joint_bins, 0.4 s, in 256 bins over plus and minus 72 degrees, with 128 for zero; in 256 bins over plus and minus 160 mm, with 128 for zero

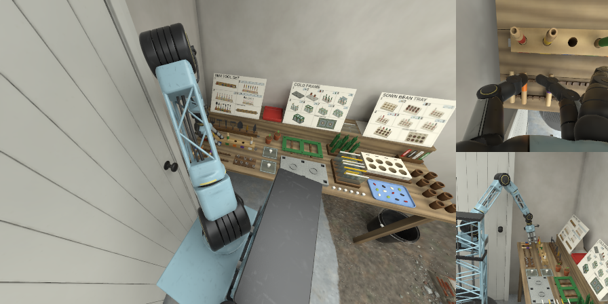R joints 37 37 -15 113 18 18 105, 492 -516 106, 12 -22 -97, -98 -19 -8, 14, tips 0 -20 175, 30 121 160, 0 17 178, -30 119 162. Torso joints 565. Base. Head -63 49. Camera -24 134 874, 30 -59 -75, -89 -45 0

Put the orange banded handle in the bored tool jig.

134 141 134 107 124 161 131 28 128 128 128 128 129 128 128 128 128 128 127 129 128 128 128 128 128 128
